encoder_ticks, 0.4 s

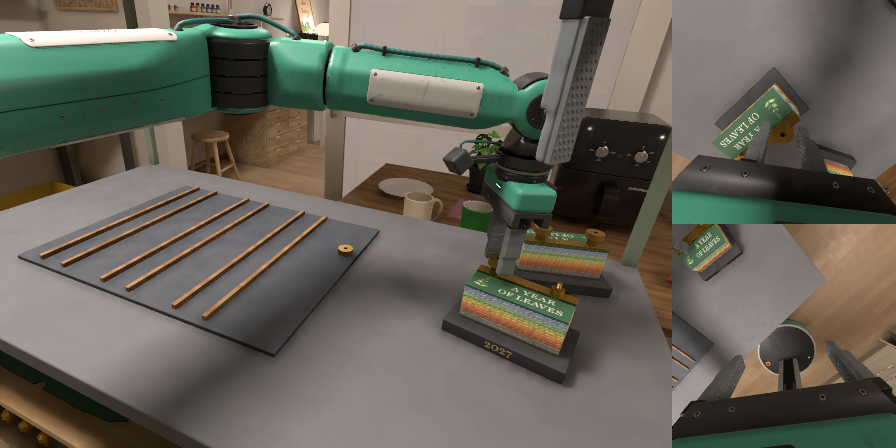R joints 118 27 -90 102 -63 97 -103, 498 -60 334, 0 0 -100, 0 -100 0, 110. L joints 94 25 -97 68 95 -86 -168, 731 172 105, 0 0 -100, 50 86 0, 36. Torso joints 619. Base. Camera 269 -131 387, 48 76 -43, 86 -51 4
3396,2354,1020,3212,1336,3147,875,110,3113,2337,945,2821,3127,1066,136,36,619,0,0,2048

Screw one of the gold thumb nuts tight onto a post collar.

3394,2355,1018,3215,1334,3144,876,110,3116,2338,937,2822,3135,1073,621,36,622,0,0,2048
